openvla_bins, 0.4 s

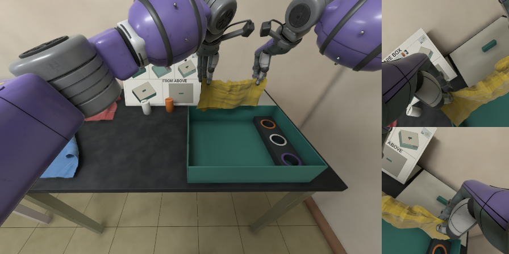R 233 -171 492, 0 74 67, 0 -67 74, 1, tips 16 28 124, 21 43 123, 4 43 124, -12 47 122. L 61 -170 492, 0 74 67, 0 67 -74, 0, tips 16 -33 124, 22 -46 124, 4 -44 124, -12 -47 122. Base. Head 0 42. Camera 439, 0 -74 -67

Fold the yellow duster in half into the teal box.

130 128 129 128 128 128 0 128 128 128 128 128 128 128 128 128 128 128 128 129 128 128 128 128 128 0 128 128 128 128 128 128 128 128 128 128 128 128 128 128 128 128 128
